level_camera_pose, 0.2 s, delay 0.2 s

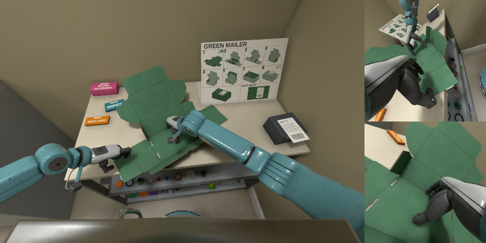R -46 606 360, -12 99 -7, -46 1 89, 47, tips 14 7 126, 15 95 126, 6 44 72. L -244 584 219, 9 100 1, -75 7 -65, 29, tips 16 -17 107, 16 -77 108, 6 -44 74. Base. Head 0 54. Camera 624, 0 81 58, 100 0 0
R489652340488599493454501589047t500500500i500500500m500500500 L439646305509600501425507435029t500500500i500500500m500500500 B500500500 E500500

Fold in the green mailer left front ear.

R490656339488599493454500589060t502488499i500502500 L438648303507600506422509437029
